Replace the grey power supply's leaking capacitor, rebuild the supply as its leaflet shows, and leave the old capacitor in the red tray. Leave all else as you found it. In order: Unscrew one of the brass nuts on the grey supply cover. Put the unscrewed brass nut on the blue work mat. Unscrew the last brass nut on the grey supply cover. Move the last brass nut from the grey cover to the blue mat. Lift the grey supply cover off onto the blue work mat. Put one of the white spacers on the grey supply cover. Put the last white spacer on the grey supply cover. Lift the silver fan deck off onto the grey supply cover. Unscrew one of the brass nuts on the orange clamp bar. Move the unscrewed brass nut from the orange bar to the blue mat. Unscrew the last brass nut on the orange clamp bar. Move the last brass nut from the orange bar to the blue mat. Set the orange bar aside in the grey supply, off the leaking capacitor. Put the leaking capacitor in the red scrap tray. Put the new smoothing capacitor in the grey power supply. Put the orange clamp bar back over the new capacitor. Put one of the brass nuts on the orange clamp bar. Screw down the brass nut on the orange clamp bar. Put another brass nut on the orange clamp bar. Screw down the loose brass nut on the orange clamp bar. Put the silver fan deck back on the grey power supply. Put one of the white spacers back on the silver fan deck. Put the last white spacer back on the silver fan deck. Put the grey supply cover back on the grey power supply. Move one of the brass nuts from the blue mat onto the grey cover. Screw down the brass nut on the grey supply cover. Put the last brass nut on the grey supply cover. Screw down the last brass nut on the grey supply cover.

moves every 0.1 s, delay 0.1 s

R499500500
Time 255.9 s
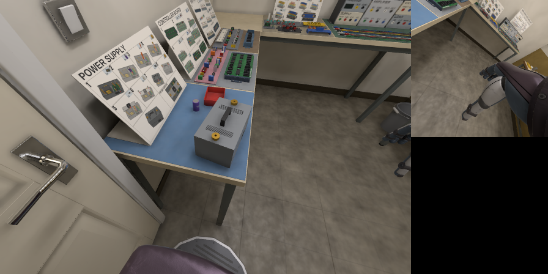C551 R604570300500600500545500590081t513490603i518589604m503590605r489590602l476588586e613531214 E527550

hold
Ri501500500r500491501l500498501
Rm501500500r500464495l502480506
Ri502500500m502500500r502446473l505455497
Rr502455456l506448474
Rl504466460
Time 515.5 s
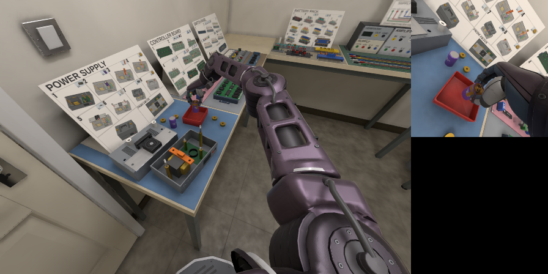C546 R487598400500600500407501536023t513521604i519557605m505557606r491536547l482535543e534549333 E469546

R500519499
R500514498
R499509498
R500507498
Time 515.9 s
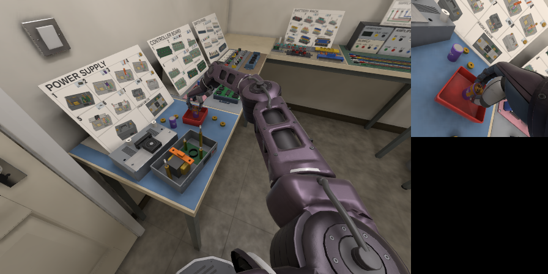C546 R487605400500600500407500536023t513521604i519557605m505557606r491536547l482535543e534552333 E469546

hold
hold
R500500499
hold
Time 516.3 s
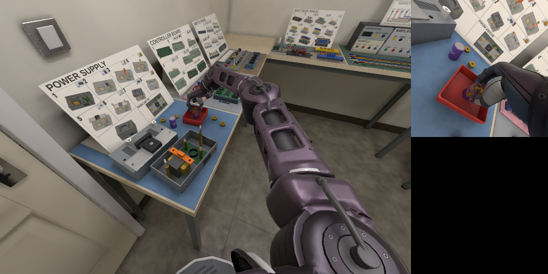C546 R487606400500600500407500536023t513521604i519557605m505557606r491536547l482535543e534553333 E469546

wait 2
Rt500509498i500496499m500495498
Rt500499500i500499500m500499500
Rt500498500i500502500m500502500
R500498499t500496500i500505500m500504500
R500491499t500495500i500507500m500508500r500500501l500500501e502492500
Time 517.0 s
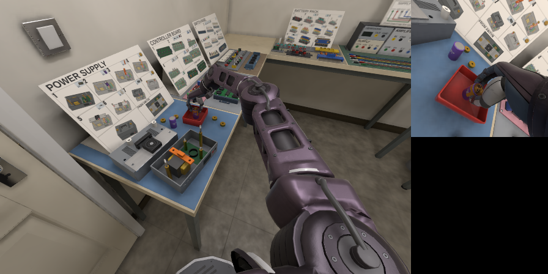C546 R487606400500600500407501536028t513518604i520559605m505559606r491536547l482535543e533553333 E469546

R498482498t500495500i500506500r501497503l500500503e504487499
R493481493t500497500r500498505l500499503e506484499
R484486488t500499500m500501500r500499503l501498505
R470493480r500500502l501498503
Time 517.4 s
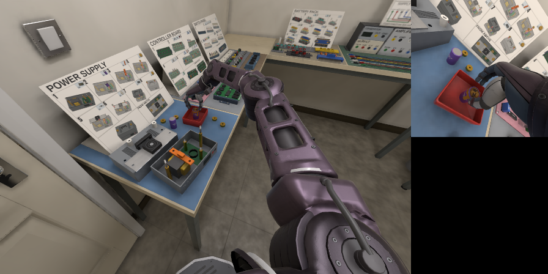C546 R485601398501600500407501536039t512514604i520564605m505565606r491534551l482534546e535548333 E469546

R459497473r500501503l500499502
R455500469l500500501
R457501471500501501500r500500504l500500501e491489499
R468501478r500500502e490490499
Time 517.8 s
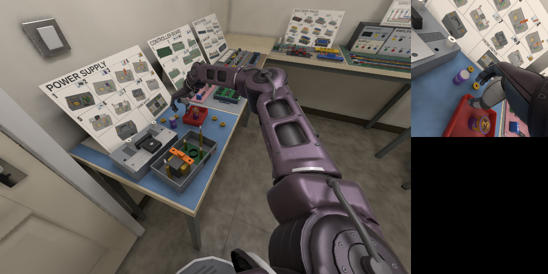C546 R470600389501600500407501536039t512514604i520565605m505565606r492534553l482533548e535545333 E469546

R479502485l500500501
R489501492
hold
Rl501500501
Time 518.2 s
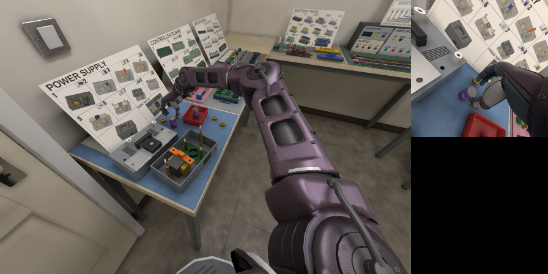C546 R463601384500600500407500537039t512514604i520565605m505565606r492534555l482533550e531541332 E469546

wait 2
R500506498
R500512498
R500515498
R499513499
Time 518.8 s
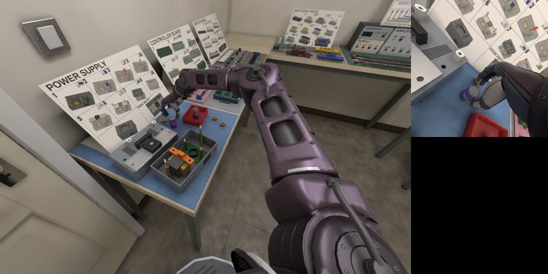C546 R463603384500600500407500537039t512514604i520565605m505565606r492534555l482533550e531543333 E469546

R499508499
hold
hold
hold
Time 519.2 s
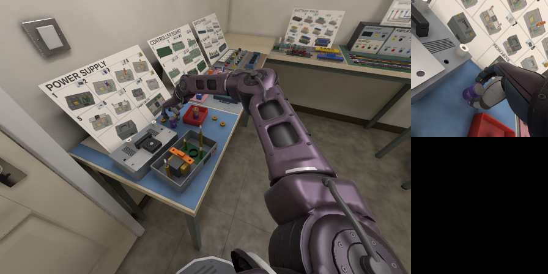C546 R463607384500600500407500537039t512514604i520565605m505565606r492534555l482533550e531545333 E469546

Rt500505500i500495500m501494499
hold
Rt500505500i500495500
Rt500504500i500495500m500495500
Rt500504500i500495500
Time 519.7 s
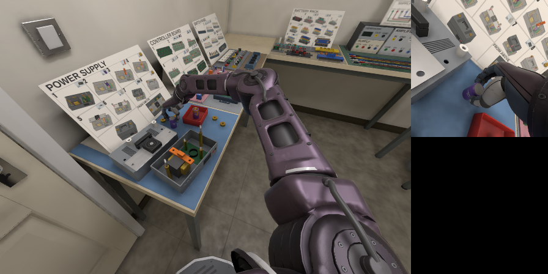C546 R463607384500600500407500537028t512519604i520559605m506559605r492534555l482533550e531545333 E469546

Rt500504500i500495500m500496500
Rt500499500i500497500m500501500
Rt501507498i500498499m500497499l500500499
Rt501514496i499495498m499494497r500500498l500500498
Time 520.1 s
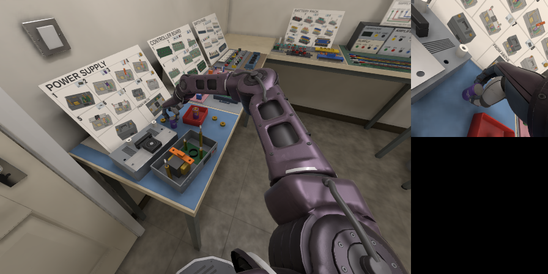C546 R463607384500600500407500537026t512518605i520556606m506558605r492534555l482533550e531545333 E469546

R500498498t502520495i499493498m499491497
R500490498t501518495i499491498r500500498l501500498
R501480496500502500500r500500498l501500498
R507475487500509499500m500491497r500500498
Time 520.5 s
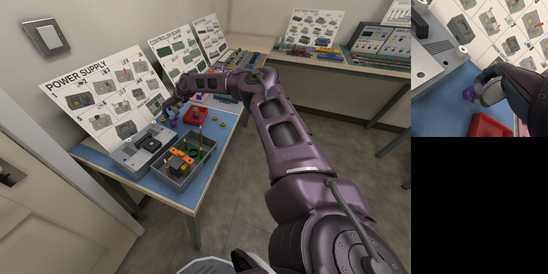C546 R463603384500600500407500538023t513521604i520556605m505557605r492534553l483533548e532543332 E469546

R514475476500518499500r500500498l500500498e528462492
R519475466500525500500e532455487
R521475461500528500500r500500498l500500498e531458484
R523476456499531500500e532469484
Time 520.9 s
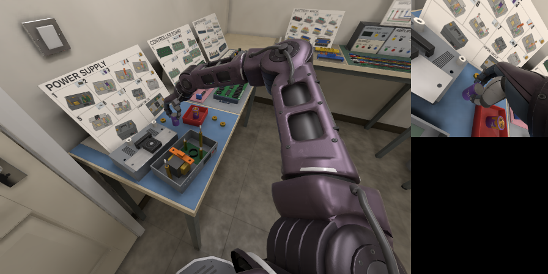C546 R470594373501600500423500563023t513521604i520556605m505557605r492534551l482533546e543526328 E469546

R526477453499535500500e534485487
R528479451500539500500i498491497r500500498l500501498e530492489
R529482451500540500500e518490490
R527491455500536500500e507488492
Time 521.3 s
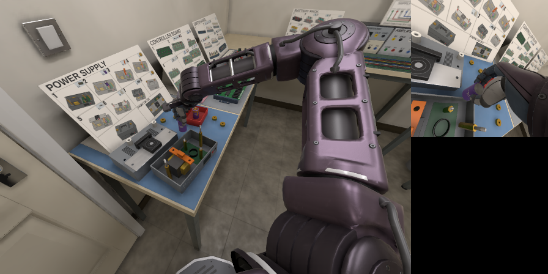C546 R479587357500600500456500590023t513521604i520556605m505557605r492534549l482534544e553522324 E469546

R522503463500530499500
R515518474500521498500r500501499l500501499
R508530485499512499500
R503532494499505499500
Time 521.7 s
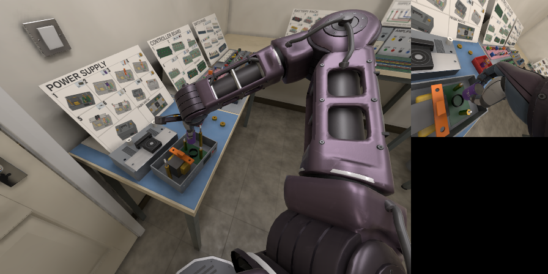C546 R488591344499600501492499600023t513521604i520556605m505557605r492535548l482535543e553521324 E469546

R501527498
R500516498r499501500
R500507498
hold
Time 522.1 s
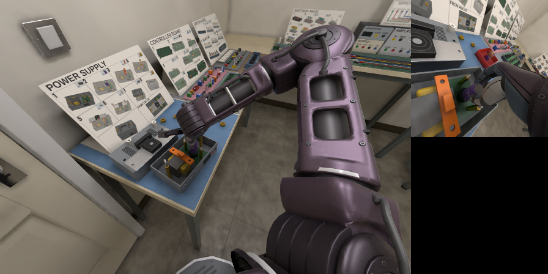C546 R488599343500600500493500600023t513521604i520556605m505557605r491535547l482535542e550525326 E469546

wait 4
R499499500
hold
hold
hold
R499502500
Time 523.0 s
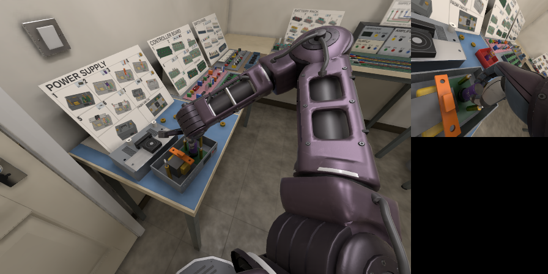C546 R488599343500600500493500600023t513521604i520556605m505557605r491535547l482535542e550525326 E469546

R498505501
R498509501
R499510500e496503502
R499510499
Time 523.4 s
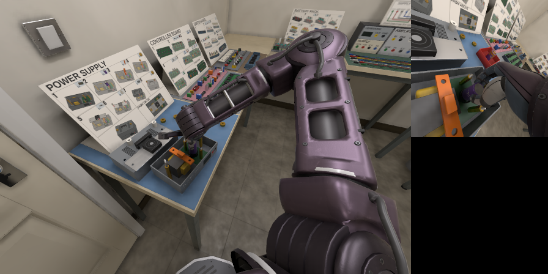C546 R488602344500600500493500600023t512521604i520556605m505557605r491535547l482535542e550526327 E469546

R499507499
hold
R500501500
hold
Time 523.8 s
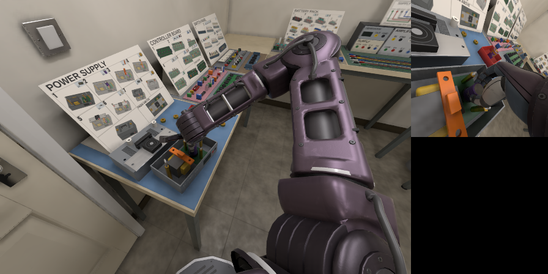C546 R488604344500600500493500600023t512521604i520556605m505557605r491535547l482535542e548527328 E469546

hold
Rt500509498i500496499m500496499
Rt500501500i500500501m500500501
Rt500498500i500502500m500502500
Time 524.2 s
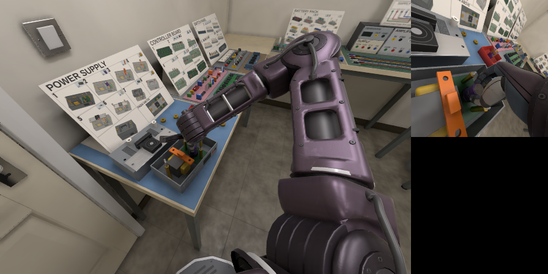C546 R488604344500600500493500600024t512520604i520556605m505557605r491535547l482535542e548527328 E469546

R499498499t500497500i500504500m500503500
R499491499m500503499
R499482499i500502500
R499475498500498500500
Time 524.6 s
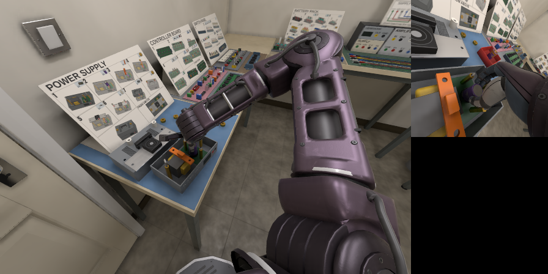C546 R488602344500600500493500600030t512517604i520560605m505560605r491535547l482535542e549526327 E469546

R499474497500493500500i500501500m500501500r500500501l500499501
R498482496500484500500r500499504
R496491494500474500500r500499503l500499503e527510495
R495496492500465500500i500501500r500499506l501498504e536526496
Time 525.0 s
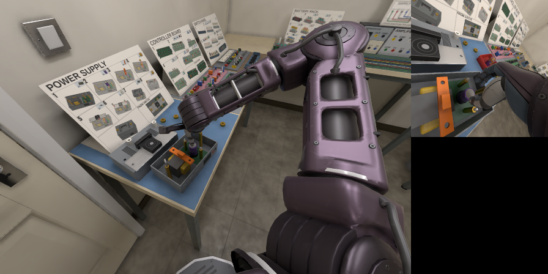C546 R487594343500600500474500596031t512517604i520561605m505561605r491535550l481534544e556524324 E469546

R495498491500459500500l501499505e538533495
R496498491500456500500e535528492
R495498491500455500500r500500502l500500503e526520492
R494498491500455501500e517511493
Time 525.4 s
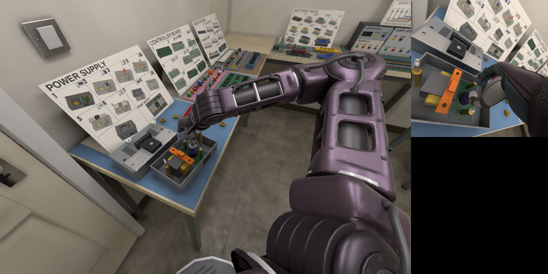C546 R485593340501600499430501572032t512517604i520561605m505561605r491534554l482533548e566533323 E469546

R494498491500455501500e509505496
R494498491501455501500e503502499
R495499491501456500500
R495499491500455500500
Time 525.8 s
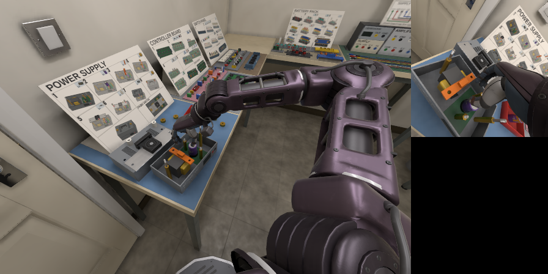C546 R483592336500600500401500512032t512517604i520561605m505561605r491534555l482533550e570536322 E469546

R494498491500454500500
R494498490500454500500
R494498490500456500500
R494498491500459501500e473504512
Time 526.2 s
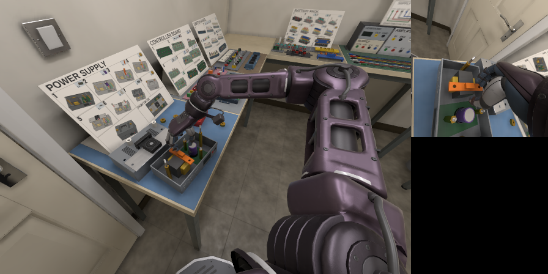C546 R481592333501600500412501453032t512517604i520561605m505561605r491534555l482533550e562540326 E469546

R495498491500462501500e474500510
R496499493500472500500e479497507
R498499495500481500500e484498505
hold
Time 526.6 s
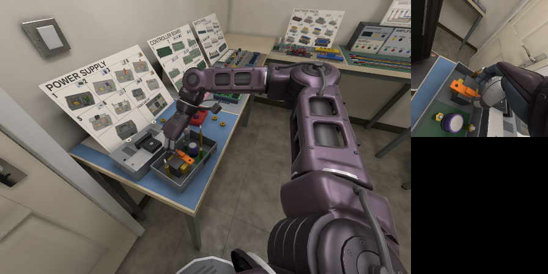C546 R480591330500600500438500422032t512517604i520561605m505561605r491534555l482533550e554539329 E469546

hold
hold
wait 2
R499506499501498500500
R500513499501497500500
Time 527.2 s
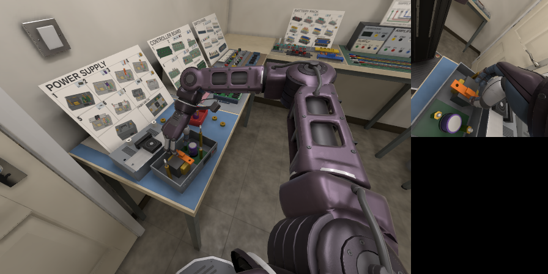C546 R480591330500600500440500420032t512517604i520561605m505561605r491534555l482533550e553540329 E469546

R500516499500497499500
R500513499
R499507499500500500500
hold
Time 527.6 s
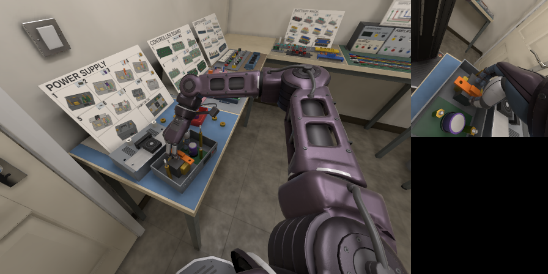C546 R480597330501600500442500418032t512517604i520561605m505561605r491534555l482533550e552542330 E469546

hold
hold
Rt500505500i500495500m500496500
hold
Ri500495500m500496500
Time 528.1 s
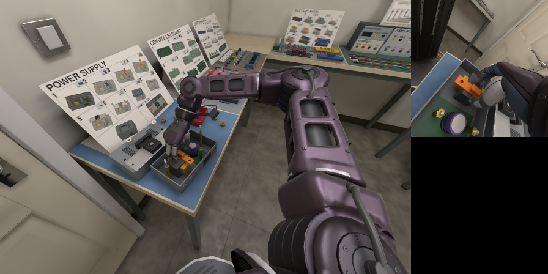C546 R480597330500600500442500419028t512519604i520559605m505559605r491534555l482533550e552542330 E469546

Rt500504500i500495500m500496500
Rt500503500i500495500m500496500
Rt500503500i500495500m500496500
Rt500504500i500494500m500496500
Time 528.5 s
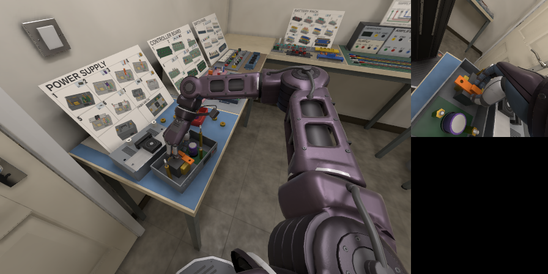C546 R480597330500600500442500419018t512523604i520553605m505554605r491534555l482533550e552542330 E469546

Ri500494500m500496500
Rt500504500i500494500m500496500
R500500499t500499500i500499499m500496500
Rm500498500
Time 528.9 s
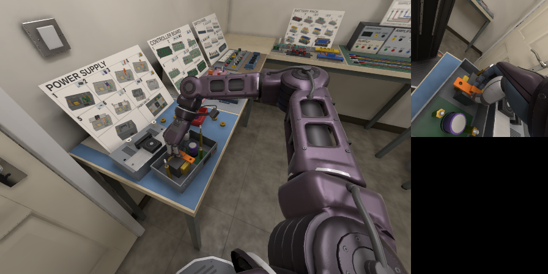C546 R480597330500600500442500419012t512525605i520548606m505550605r491534555l482533550e552542330 E469546

Rt501507498i499495498m500499499
Rt502514496i499492498m500497498r500500498l501500498
R499499499t502518495i498491498m500495498
R499492499t502516495i498491497m500494497r500500497
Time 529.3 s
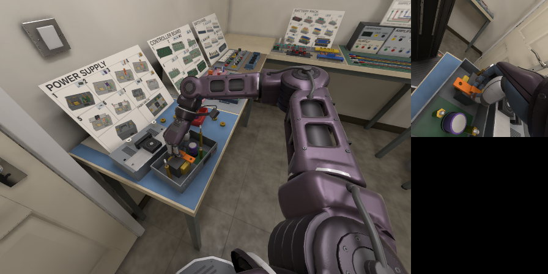C546 R480597330500600500442500419010t512526604i521547605m505550605r491534554l482533549e552542330 E469546

R501486500l501500498
R505487507500499500500r500500498
R510491514r500500498l500500498
R515495523500498500500
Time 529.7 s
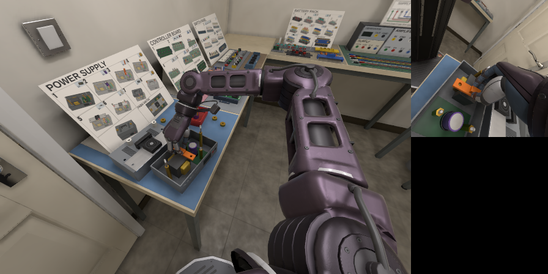C546 R481593332500600500443500418009t512527604i521547606m506550605r491534552l483533547e553541330 E469546

R518497527500498500500r500500498l500500498e503500499
R515501523500498500500e499497500
R510502515r500501498l500501498e499497500
R504502506e499497500
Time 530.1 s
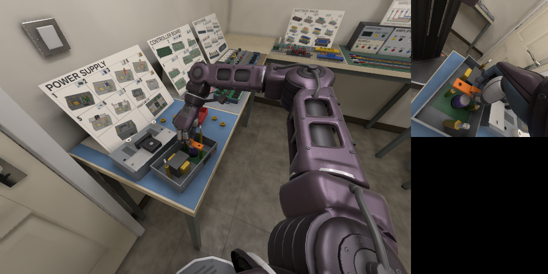C546 R487593342500600499444499417009t512527604i521547606m506550605r492534550l482533545e553541329 E469546

Re499497500
R500500499r500501498l500501499
R500499499
hold
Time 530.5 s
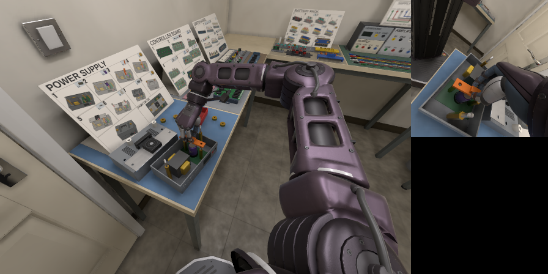C546 R488593343500600500445499417009t512527604i521547606m506550605r492535548l482534543e553540329 E469546

hold
hold
R499500499501502500500
R499501498500504500500
R500501498500506500500
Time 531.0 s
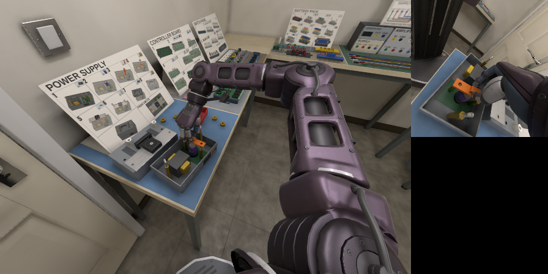C546 R488593343500600500443500418009t512527604i521547606m506550605r492535547l482535543e554540329 E469546

R500501498500506500500
R499502498500505500500t503514495i497490496m499495498r500501499
R499504498500505500500
R499506498
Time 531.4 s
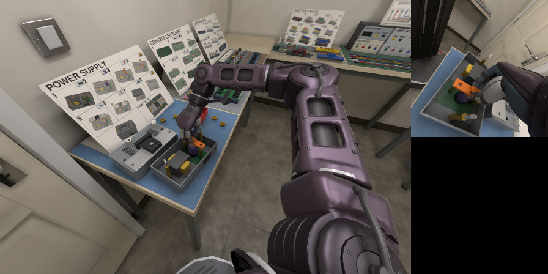C546 R488594343500600500437500422009t512527604i520547606m505550605r492536547l482535543e556540329 E469546

R500508499
R500508499
R500507499
R499504499
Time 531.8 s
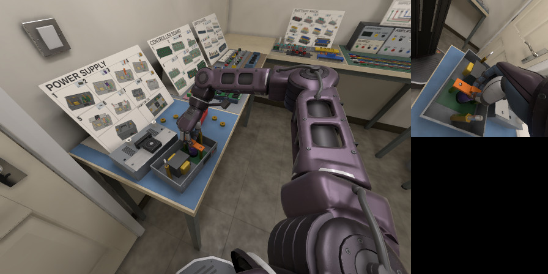C546 R488597343500600500436500423009t512527604i519547606m505550605r492536547l482535543e556542329 E469546

hold
hold
hold
Rt502507498i499495498m500497499
